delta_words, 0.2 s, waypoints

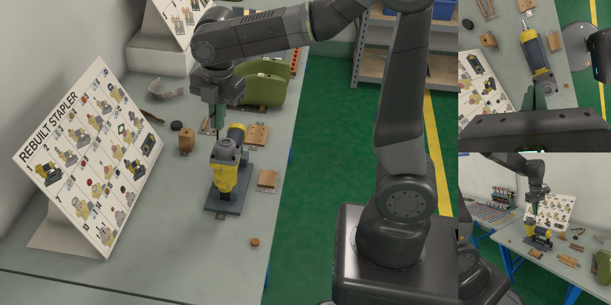R -22 654 926, 0 100 0, 89 0 -46, 3. Base. Camera 1673, 0 62 78, 100 -1 0

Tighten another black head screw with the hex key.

R right 0 cw 26 close 3
